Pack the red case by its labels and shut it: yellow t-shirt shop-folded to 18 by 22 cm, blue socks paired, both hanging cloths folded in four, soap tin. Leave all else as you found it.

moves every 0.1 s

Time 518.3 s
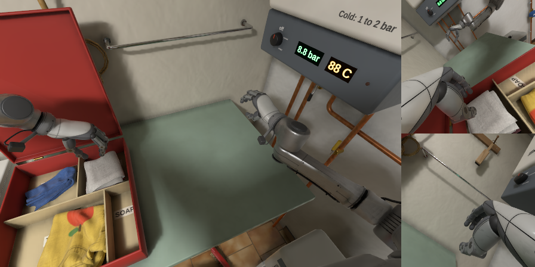C546 R547614396471564571475423559040t514523634i525578635m506579635r489579631e621614278 L412619343500600500409500459032t515473634i525425636m506425635r488425631e357524267 E488546

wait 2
E504499
E521499
E551497
E585496
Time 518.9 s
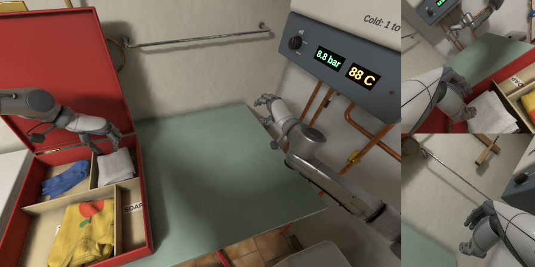C545 R567614390479564574483423562040t514523634i525578635m506579635r489579631e626614263 L426620352500600500405500470032t515473634i525425636m506425635r488425631e362524283 E495545

E615495
E635494
E642493
E635494
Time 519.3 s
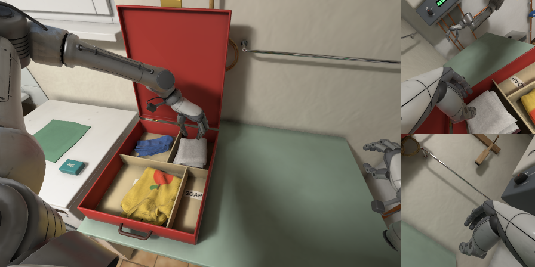C544 R643615328522564573518423562040t514523634i525578635m506579635r489579631e625615190 L504620372500600500403500525032t515473634i525425636m506425635r488425631e413524348 E527544

E616495
E585496
hold
hold
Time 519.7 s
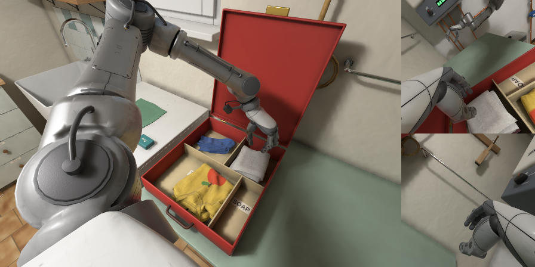C543 R669615272546564561539423551040t514523634i525578635m506579635r489579631e604615148 L554621362500600500418500557032t515473634i525425636m506425635r488425631e460525370 E548543

hold
hold
hold
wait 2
B499500502
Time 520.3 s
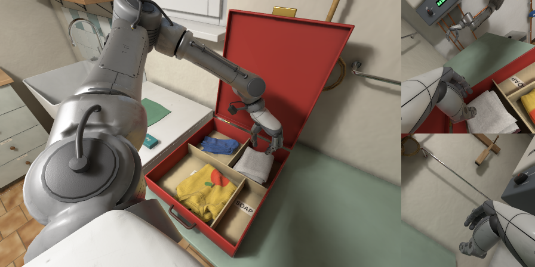C543 R670615270547564561539423551040t514523634i525578635m506579635r489579631e603615147 L556621361500600500419500558032t515473634i525425636m506425635r488425631e462525371 E549543

B496501511
B490502526
B483503542
L496498499 B478503555
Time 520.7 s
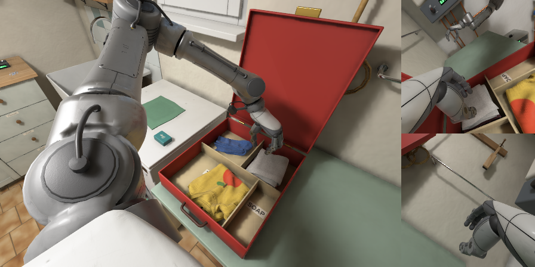C543 R669616269547564561540424551040t514523634i525578635m506579635r489579631e601615144 L555621360499600500419499558032t515473634i525425636m506425635r488425631e465525372 E549543

B475504564
B473504569
B473504569
B475503564
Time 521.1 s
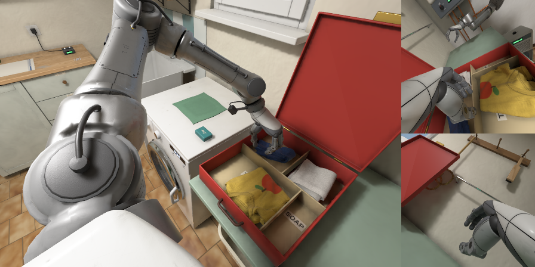C543 R670615270547564560539423551040t514523634i525578635m506579635r489579631e603615144 L556620361500600500419500558032t515473634i525425636m506425635r488425631e468525372 E549543

B478503555
L501499499500500500500 B483503543
B490502528
L501500499
